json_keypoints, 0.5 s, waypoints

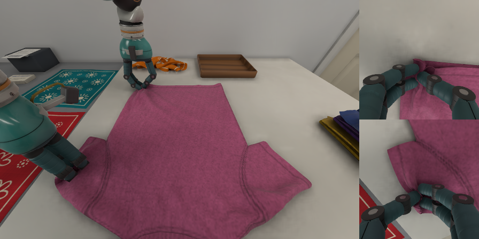R 298 205 815, -2 -4 -100, -45 -89 5, 0, tips 0 -7 142, 12 7 144, -12 7 144. L 591 130 816, 1 4 -100, -1 -100 -4, 0, tips 0 6 142, 12 -8 144, -12 -8 144. Base. Head 0 45. Camera 189 0 1048, 71 0 -71, 0 -100 0
{"right": {"points": [300.4, 210.3, 935.2, 302.4, 214.3, 814.9, 293.5, 196.4, 815.8], "thumb": [0.0, -7.0, 141.9], "index": [11.5, 6.6, 143.9], "middle": [-11.5, 7.0, 143.9]}, "left": {"points": [589.8, 125.1, 935.4, 590.6, 120.4, 815.1, 590.7, 140.3, 816.0], "thumb": [0.0, 5.6, 142.0], "index": [11.5, -8.3, 144.3], "middle": [-11.5, -8.4, 144.4]}, "base": [0.0, 0.0, 0.000], "head": [0.002, 0.787]}

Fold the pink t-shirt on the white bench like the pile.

{"right": {"points": [300.1, 208.3, 933.6, 301.6, 212.5, 813.3, 292.6, 194.7, 814.2], "thumb": [0.0, 0.6, 139.3], "index": [11.5, 0.5, 142.3], "middle": [-11.5, 1.4, 142.7]}, "left": {"points": [587.9, 120.9, 933.5, 589.7, 117.2, 813.1, 589.8, 137.1, 814.2], "thumb": [0.0, 0.6, 139.8], "index": [11.5, -1.9, 142.4], "middle": [-11.5, -2.9, 142.8]}, "base": [-0.3, -0.3, 0.000], "head": [0.002, 0.785]}
